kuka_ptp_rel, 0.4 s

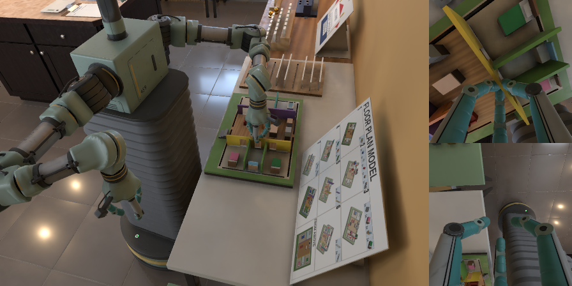R joints 115 94 -102 133 -126 126 20, 280 -432 210, 0 0 -100, -91 42 0, 44, tips 0 -30 147, 26 15 147, -26 15 147. L joints 80 26 -90 101 -130 98 -38, 488 70 80, 4 -9 -100, 11 -99 9, 1, tips 0 11 146, 5 -5 144, -5 -5 144. Torso joints 390. Base. Camera 726 -774 928, -32 64 -70, 92 38 -8

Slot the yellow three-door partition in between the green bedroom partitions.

R: GRIP(43.6)
L: PTP_REL {A1 -0.43, A2 -0.56, A3 -0.24, A4 -2.31, A5 1.21, A6 -0.12, A7 -1.68}
L: GRIP(0.0)
L: SET_thumb({thumb_x 0.0, thumb_y 22.5, thumb_z 14.9})
L: SET_index({index_x 22.8, index_y -14.6, index_z 20.5})
L: SET_middle({middle_x -22.9, middle_y -14.5, middle_z 20.5})
